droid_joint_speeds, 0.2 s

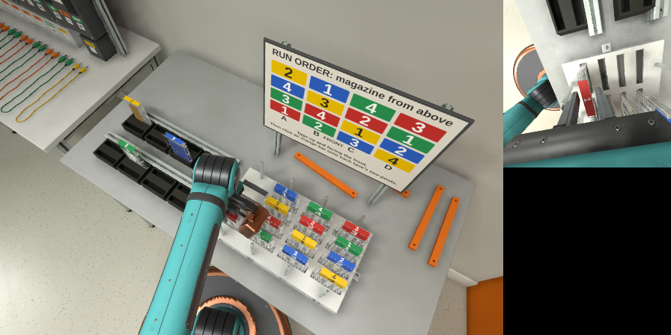R joints -25 -30 125 0 85 111, 328 124 128, 0 0 -100, 100 7 0, 29. Base. Camera 154 -116 905, 37 31 -88, 59 -81 -3

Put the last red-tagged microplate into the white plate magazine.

[0.00, 0.00, -0.02, 0.00, 0.01, 0.00, 0.73, 0.000, 0.000, 0.00]
